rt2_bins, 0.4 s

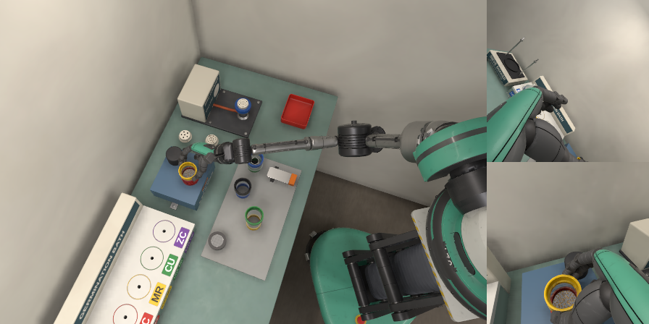R 658 -424 132, 57 28 -77, 44 -90 -1, 51, tips 15 13 124, 24 79 125, 6 79 125, -11 42 56, -22 42 51. L 462 121 453, 28 -96 -2, -95 -28 13, 96, tips 15 12 123, 21 -106 124, 4 -106 125, -13 -107 122, -28 -104 102. Camera 568 38 1199, -7 -39 -92, -98 19 0

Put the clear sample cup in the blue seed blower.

0 128 128 124 128 128 128 145 127 112 131 129 137 129 128 136 130 128 128 128 128 128 128 128 128 128 128 128 128 0 128 128 128 128 128 128 128 128 128 128 128 128 128 128 128
